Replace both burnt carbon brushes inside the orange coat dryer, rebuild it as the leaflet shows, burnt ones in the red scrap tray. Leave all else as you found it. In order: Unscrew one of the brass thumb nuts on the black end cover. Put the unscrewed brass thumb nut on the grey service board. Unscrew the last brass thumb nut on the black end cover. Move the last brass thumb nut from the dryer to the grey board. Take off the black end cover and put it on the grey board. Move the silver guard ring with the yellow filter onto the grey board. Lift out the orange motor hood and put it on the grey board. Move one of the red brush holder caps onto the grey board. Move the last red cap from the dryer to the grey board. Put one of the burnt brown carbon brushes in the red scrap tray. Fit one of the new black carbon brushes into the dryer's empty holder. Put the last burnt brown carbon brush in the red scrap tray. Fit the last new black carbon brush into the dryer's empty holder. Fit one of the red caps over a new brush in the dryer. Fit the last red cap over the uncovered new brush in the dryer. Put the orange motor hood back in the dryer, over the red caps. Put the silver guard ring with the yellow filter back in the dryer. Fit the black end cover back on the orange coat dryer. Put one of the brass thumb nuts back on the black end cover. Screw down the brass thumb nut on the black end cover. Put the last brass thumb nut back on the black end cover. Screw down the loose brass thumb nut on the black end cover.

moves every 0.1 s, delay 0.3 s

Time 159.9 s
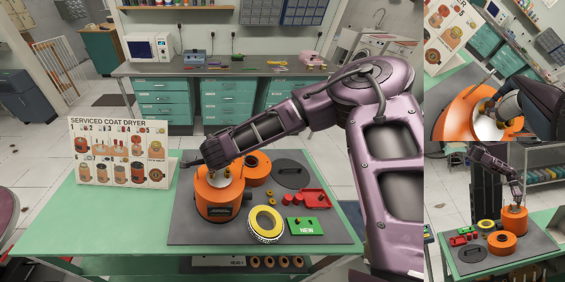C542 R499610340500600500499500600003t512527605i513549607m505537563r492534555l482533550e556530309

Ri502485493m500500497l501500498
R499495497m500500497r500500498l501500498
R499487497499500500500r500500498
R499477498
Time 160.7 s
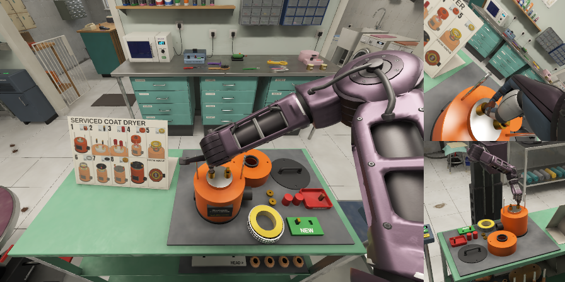C542 R499605340500600499500501600002t513528604i513548606m505537557r492534551l483533546e557525307

R524456501
R542471502
R554485504
R559497504m500501499r500501499l500501499e555518476
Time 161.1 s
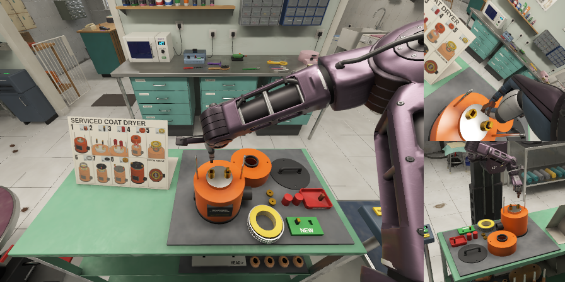C542 R501588340500600500500500600002t513528604i513548606m505537554r492534549l482533544e564516299

R561500505e555524473
R560503504e551530472
R559506503e547533470
R558514502e542535469
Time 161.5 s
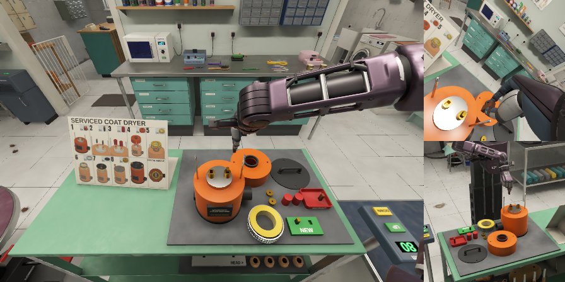C542 R525583342500600499499501600003t513528604i513548606m505538553r491535547l482535543e585521289

R555522501e536538470
R552531500e530539471
R548537499e525541473
R543543498e520534474
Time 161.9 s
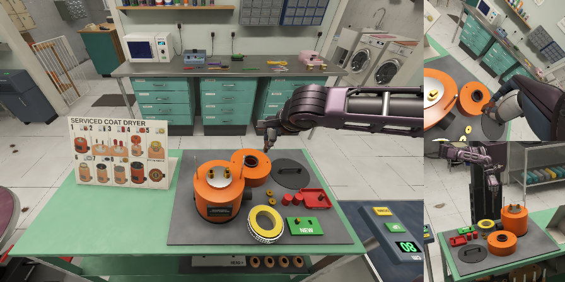C541 R548588343500600499499501600003t513528604i513548606m505538553r492535547l482535543e601534278

R540545497
R538547496
R538547496
R538547497
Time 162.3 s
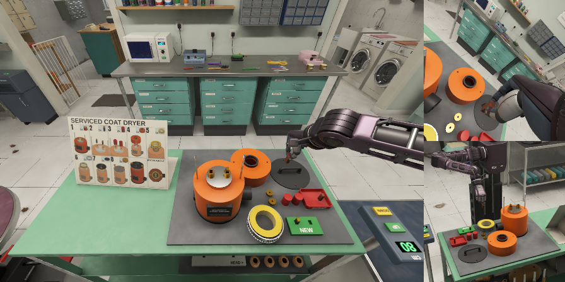C541 R566604343500600499499501600003t513528604i513548606m505538553r492535547l482535543e609548268

R539547497
R539547497
R538547497
R533541497
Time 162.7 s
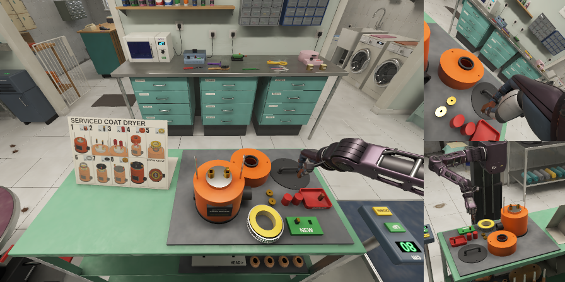C541 R580620342500600499499501600003t513528604i513548606m505538553r492535547l482535543e611554263

R527534497e498513501
R518522498
R509510499
hold
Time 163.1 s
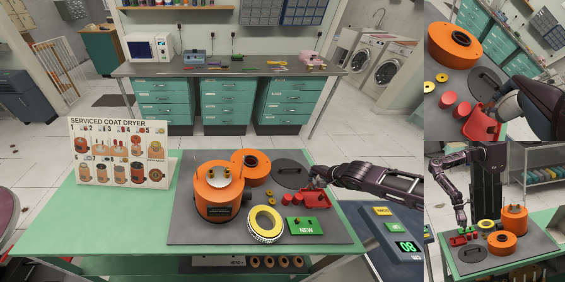C541 R594638341500600499499501600003t513528604i513548606m505538553r492535547l482535543e611558263

hold
hold
hold
R498507499
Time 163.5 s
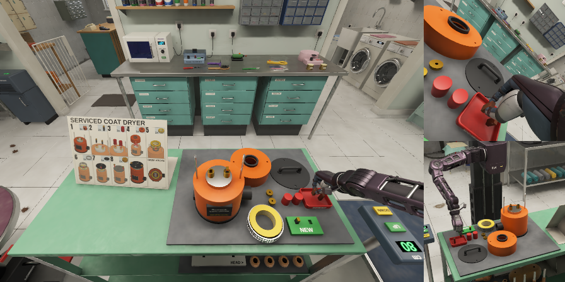C541 R598641340500600499500501600003t513528604i513548606m505538553r492535547l482535543e611559264

R498513499
R499517500
R499516500
R499516500
R499514499t502512496i502488495r500501500
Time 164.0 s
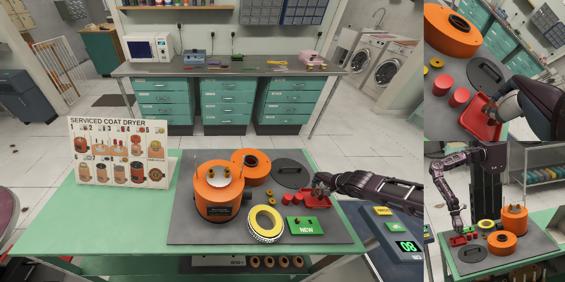C541 R598645340500600499500501600003t513528604i513548606m505538553r492535547l482535543e610561266

R499510499t501504499i501496499
Rt500499500i500501500r500499500
R499501500t500497500i500503500r500499500
Rt500495500i499505500
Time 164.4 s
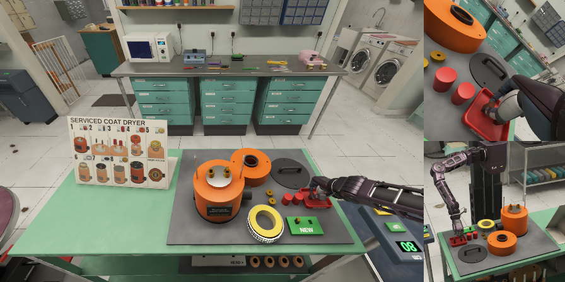C541 R598651340500600499500501600003t513528604i513548606m505538553r492536547l482535543e609563268

Rt500492500i499510499m500498503r500500503l500499501
Rt500495500i499507499m500499503r500499503l500499504
Rt500499500i500503499m500500505r500499506l500499503
R499493499m500500503l500499505
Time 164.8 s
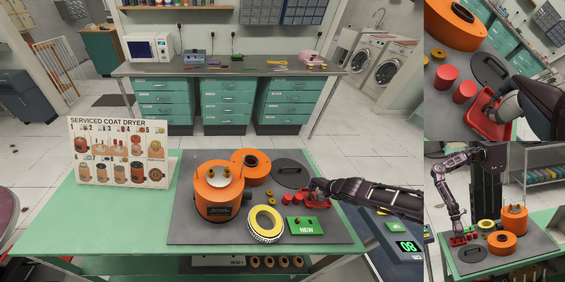C541 R598651340500600499500501600011t513522604i513554606m505538553r492535548l482535543e609563268

R499480499m500498504
R495469495m500499504r500500502l501500503
R488467488r500500502
R478475477
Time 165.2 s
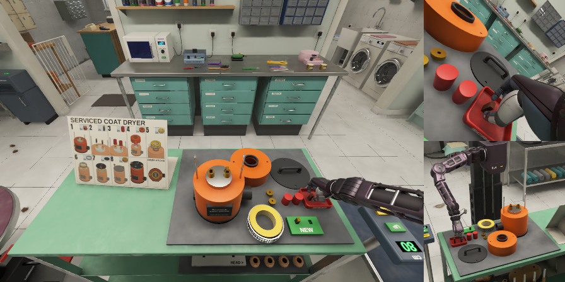C542 R598650340500600499500501600014t513521604i513558605m505537558r492534553l482533547e609562267

R469489468m500501501l500500501
R464500462501501500500m500501501
R463505461
R466505464
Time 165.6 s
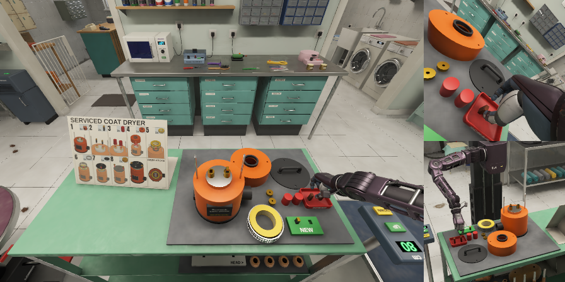C541 R592639335501600500500500600013t513521604i513558605m505536561r492534555l482533549e613559257

R471504470
R480503479
R489502490
hold
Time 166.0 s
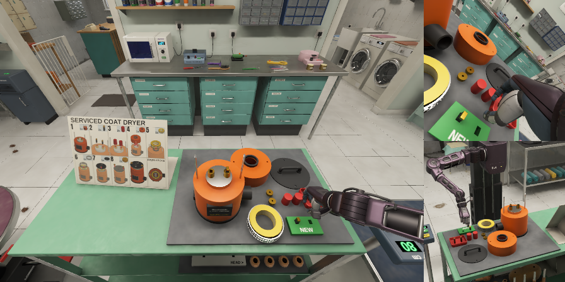C541 R578640319501600501501499600013t513521604i513558605m505537562r492534556l482533550e614560252

hold
hold
hold
hold
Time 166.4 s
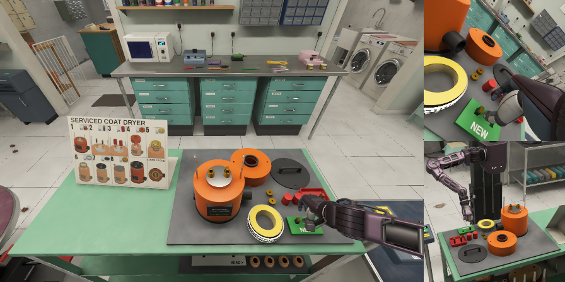C541 R575641317500600500501500600013t513521604i513558605m505537562r492534556l482533550e614560252

R500511499
R500521499499499500500
R500525499
R499522500t500505500i500497500
R499515500
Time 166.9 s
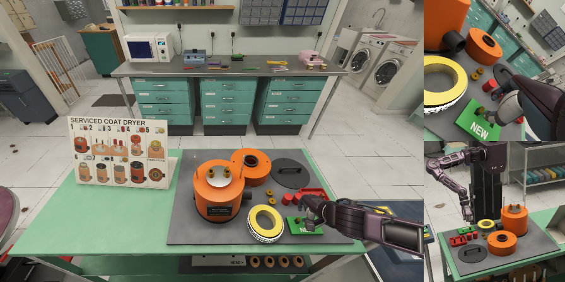C541 R575645316500600500500500600013t513521604i513558605m505537562r492534556l482533550e614561254

R499507500t500505500i500496500
R499502499t500504500i500496500
Rt500504500i500496500
Rt500504500i500496500
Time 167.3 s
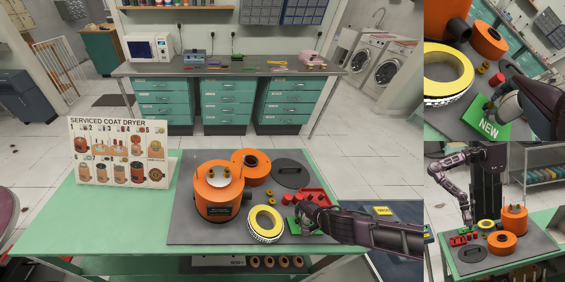C541 R575651316500600499500501600007t513526604i513555605m505537562r492534556l482533550e612563258

Rt499505500i500496500
Rt500503499i500497499
Rt501509497i502491497m500500498r500500498l500500498
Rt502514494i503486494m500500497
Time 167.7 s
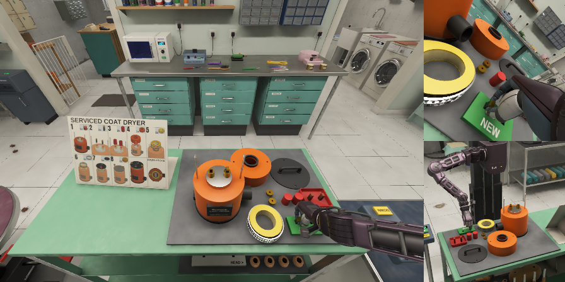C541 R575652316500600500500500600003t513529605i513552606m505537562r492534556l482533550e612563258

R499496500r500500497l501500498
R499490500t502515495i502486495m500500497l501500498
R499482500r500500498
R499477500500500501500m500500497r500500498l500500498
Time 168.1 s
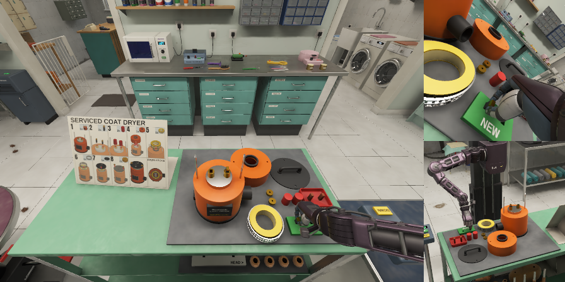C541 R575651316500600500500500600001t513530604i514550605m505537560r492534554l482533548e612563258

R497468503499500502500
R495457508498500502500t502514495m500500497r500500498l500500498
R490451515498500502500
R484449523498500502500m500500498r500500498l500501498
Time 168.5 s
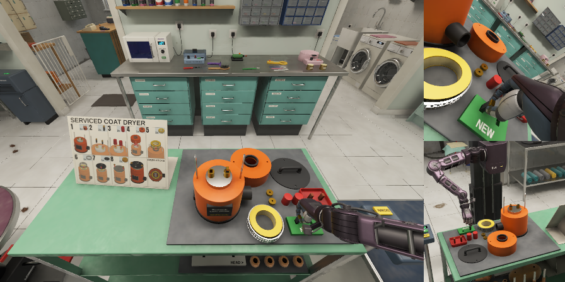C541 R575644316500600499500501600001t513531604i514551605m505537557r492534551l482533546e614561253

R480451528498500503500
R478451531497500503500m500501498r500501498
R478450531498500503500
R479451530498500503500e491488530
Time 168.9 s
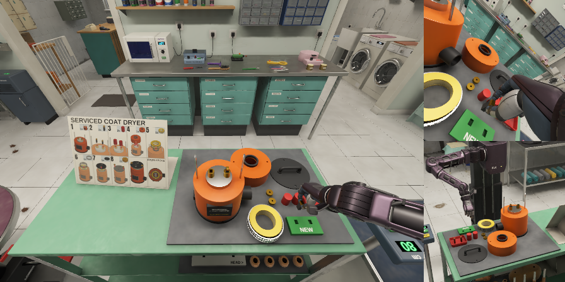C541 R570623324496600497500503600001t513531604i514551605m506537554r492534549l482534544e614558254

R479452529498500503500
R478451530498499502500
R473453528498500502500t503514495r499501499l500501499e483480535
R467456525498500503500e481477534
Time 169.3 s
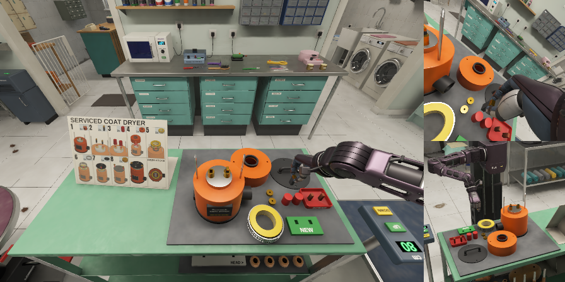C541 R563607335492600494500506600001t513531604i514551605m506538553r492534548l482534544e611554265

R459461518498500503500e478478534
R450469511498500503500e476481533
R444480503498500503500e474484532
R441490496498500503500e473485529
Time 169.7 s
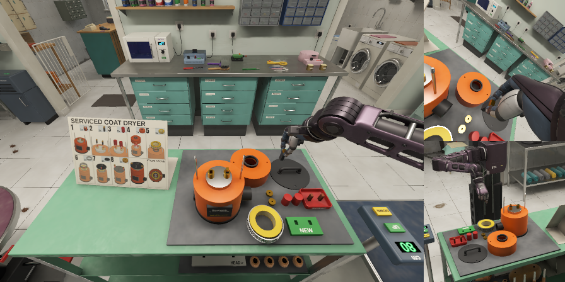C542 R550587346488599490499510600001t514530604i514551605m506538553r491535547l482535543e603546278

R439495491498500504500e471484527
R439498488498500503500e468479525
R439500488498500503500e465480525
R440501488498500503500e464486524
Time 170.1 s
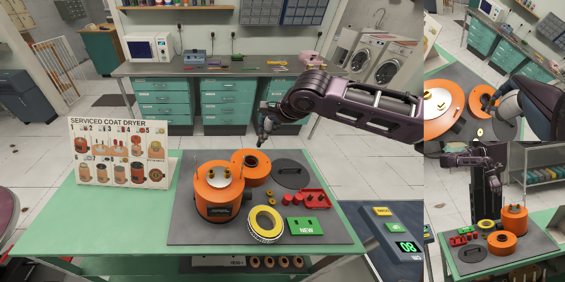C542 R531582346485598488498512599001t514530604i514551605m506538553r491535547l482535543e592540291

R448511490498500504500e468498522
R463527493498499504500e477511518
R481538497498499503500e489519512
R495538500498500502500
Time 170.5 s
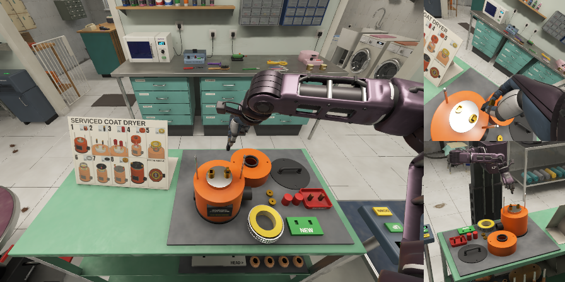C541 R508582342481597485498515599001t514530604i514551605m506538553r491535547l482535543e578534301

R501528500499500502500
R501513500
hold
hold
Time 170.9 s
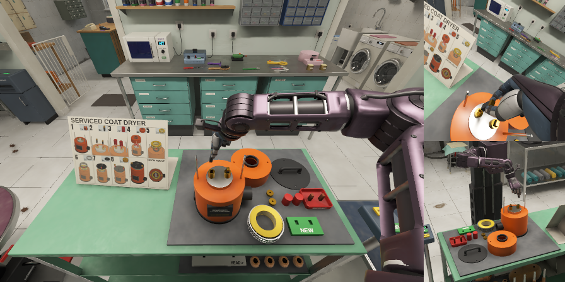C542 R501596341477596482497518598001t514530604i514551605m506538552r491535547l482535543e576541304

R499506498501501500500
R499513497502501499500
R499515497
R499513498
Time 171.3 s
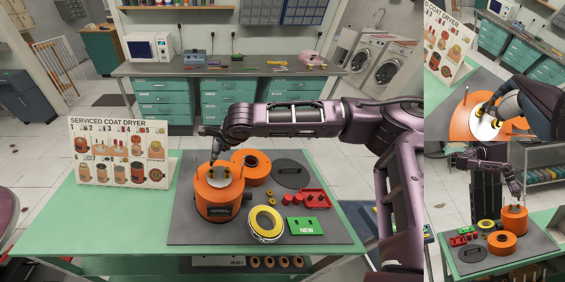C542 R501598342476596482497517598001t514530604i514551605m506538553r491535547l482535543e576542304

R499511499
R499509499
R501506500
R502502501
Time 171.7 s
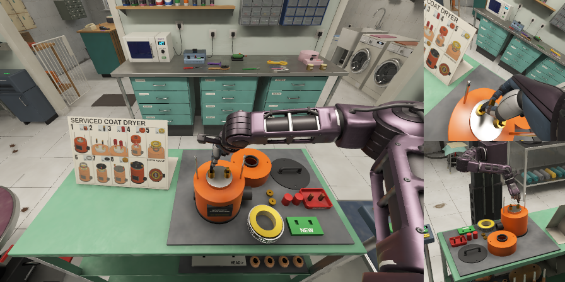C542 R501604341477596484497516599001t514530604i514551605m506538553r491535547l482535543e576545305

R501501501
R499501500500500499500
R497502497504500495500
R494502495508500489500e484490507
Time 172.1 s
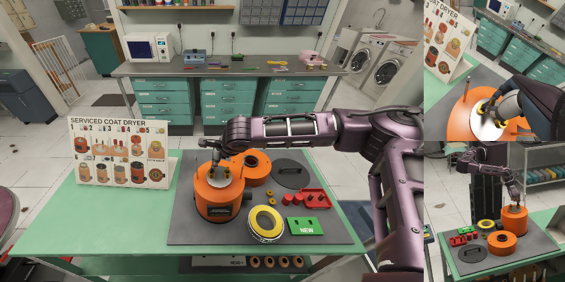C542 R502605342477596484498516599001t514530604i514551605m506538553r491535547l482535543e576546305

R492502494511500486500e474484510
R491501494511500485500e470480510
R494501496507500490500e479485506
R497500498503500495500e490495503
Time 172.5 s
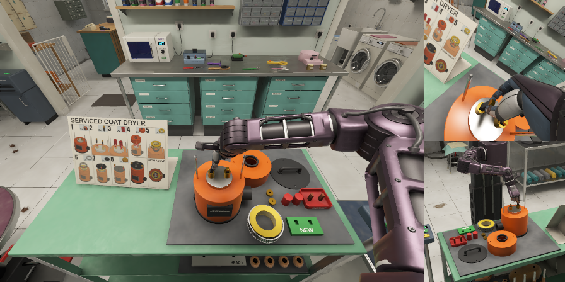C542 R501606341486598490499510600001t514530604i514551605m506538552r491535547l482535543e570543307

R500500499
hold
hold
hold
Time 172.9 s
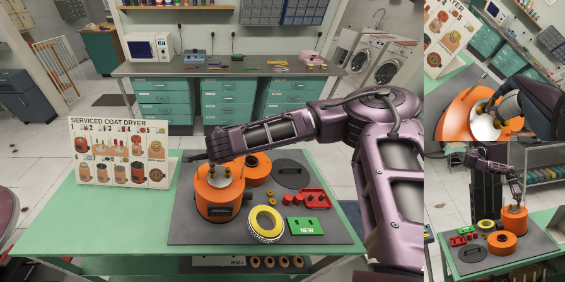C542 R500607340497600498499502600001t514530604i514551605m506538552r491535547l482535543e565540309

hold
R498500498
hold
hold
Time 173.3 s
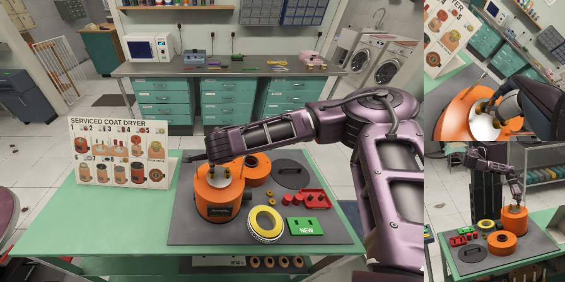C542 R500607340498600498499502600001t514530604i514551605m506538552r491535547l482535543e565540309

hold
R498502498502500498500e494496501
R497505497503500497500e489494502
R497508498502500497500e490494502
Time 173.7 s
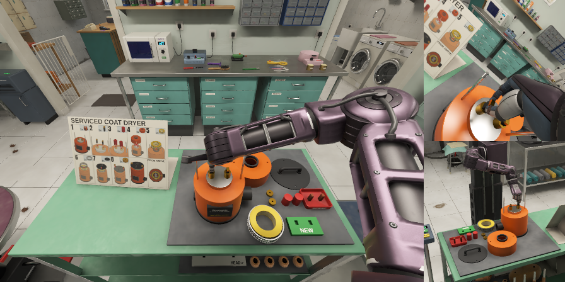C542 R499607340498600498499502600001t514530604i514551605m506538552r491535547l482535543e565541309

R498508499t502510496i501489496r500501500e492498502
R499506499t500504499i500496499e496499501
Rt500499500i500501500r500499500
R499501499t500497500i500503500r500499500
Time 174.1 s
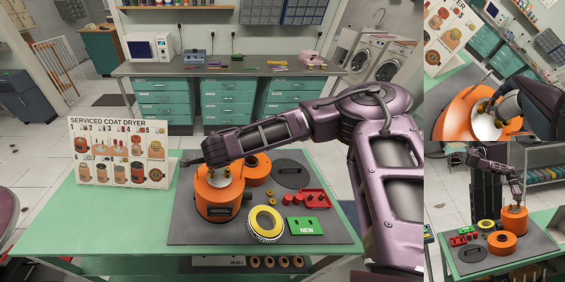C542 R499609340501600501499499600001t514530604i514551605m506538552r491535547l482535543e561538310

Rt500495500i500505500
Rt500492500i500506500m500499504r500500503l500499503
Rt499494500i499503500m500498506r500499503
Rm500499507r500499506l501498505
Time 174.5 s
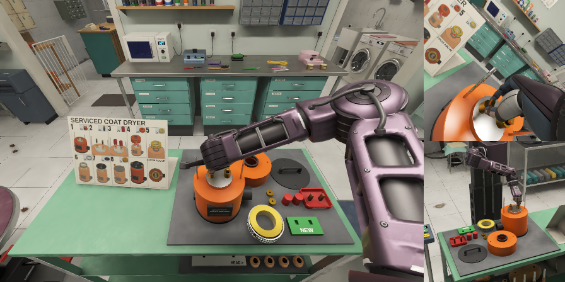C542 R499610340501600501499499600005t514528604i514553605m506538552r491535547l482535543e561538310

Rm500500505l500500503
Rm500500502r500500502l500500502
R500499499m500500502r500500502l500500501
Rl500500501
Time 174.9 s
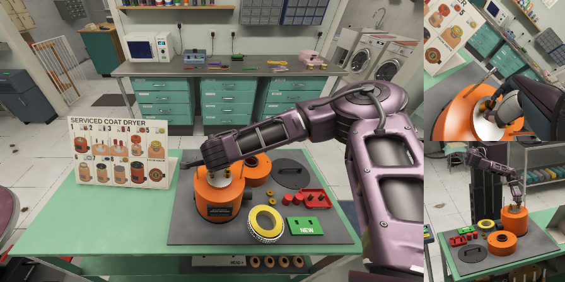C542 R499611340501600501499499600013t513521604i513557605m506536560r492534553l482533547e561538310

Rm500500502r500500502
Rl500500501
hold
hold
